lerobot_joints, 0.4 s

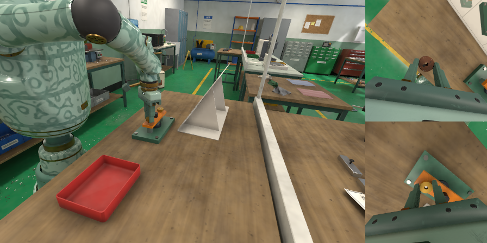R joints 108 16 -121 101 -103 73 -153, 434 -61 88, -1 -1 -100, -54 84 0, 29. L joints 74 73 -74 126 93 -98 -81, 438 337 143, 33 8 -94, 25 -97 0, 35. Torso joints 355. Base. Camera 523 -742 425, 6 89 -46, 100 -4 6
{"right_j1.pos": 107.7, "right_j2.pos": 16.3, "right_j3.pos": -120.5, "right_j4.pos": 101.1, "right_j5.pos": -103.4, "right_j6.pos": 73.1, "right_j7.pos": -153.0, "right_grip.pos": 26, "left_j1.pos": 73.6, "left_j2.pos": 72.7, "left_j3.pos": -73.9, "left_j4.pos": 126.5, "left_j5.pos": 93.2, "left_j6.pos": -98.4, "left_j7.pos": -81.3, "left_grip.pos": 32, "t1.pos": 354.5, "forward.pos": 0.0, "left.pos": 0.0, "turn_left.pos": 0.0}

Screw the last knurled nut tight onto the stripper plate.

{"right_j1.pos": 107.0, "right_j2.pos": 16.7, "right_j3.pos": -119.8, "right_j4.pos": 101.2, "right_j5.pos": -104.5, "right_j6.pos": 73.5, "right_j7.pos": -141.4, "right_grip.pos": 17, "left_j1.pos": 73.7, "left_j2.pos": 72.7, "left_j3.pos": -73.8, "left_j4.pos": 126.5, "left_j5.pos": 93.3, "left_j6.pos": -98.5, "left_j7.pos": -81.2, "left_grip.pos": 23, "t1.pos": 354.7, "forward.pos": 0.1, "left.pos": 0.0, "turn_left.pos": 0.0}
